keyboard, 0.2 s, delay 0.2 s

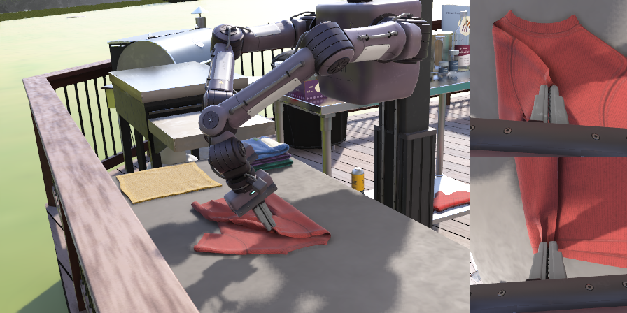R 12 550 1452, 43 88 18, -81 47 -34, 2. L 42 538 1168, 40 90 17, -83 43 -35, 2. Base. Camera 1375, -2 30 95, 100 7 0

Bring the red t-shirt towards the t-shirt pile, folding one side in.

R> f1 x2 L> a1 f2 s1 x2
